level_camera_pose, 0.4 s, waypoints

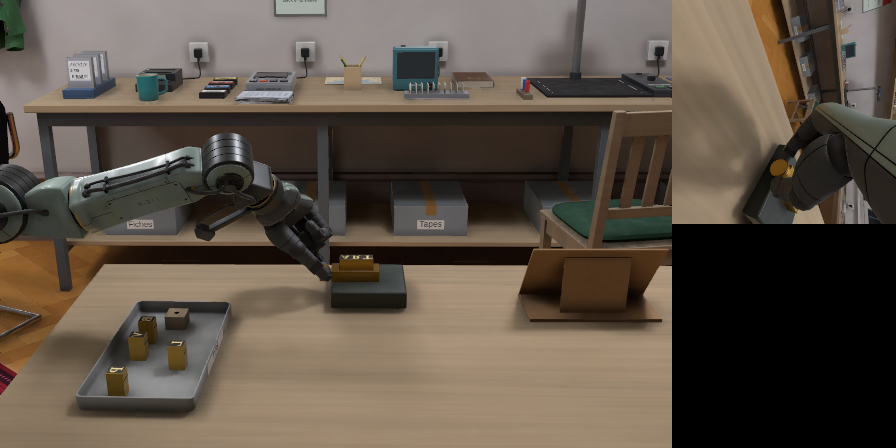R -27 505 1202, 61 78 -11, 3 11 99, 9, tips 17 37 148, 21 76 150, 8 53 81, -13 49 72. Base. Camera 550, 0 33 94, 100 1 0
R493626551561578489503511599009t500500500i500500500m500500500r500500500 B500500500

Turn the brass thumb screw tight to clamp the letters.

R493626550562577515503479598000t507523493i505474490m500500496r500501497
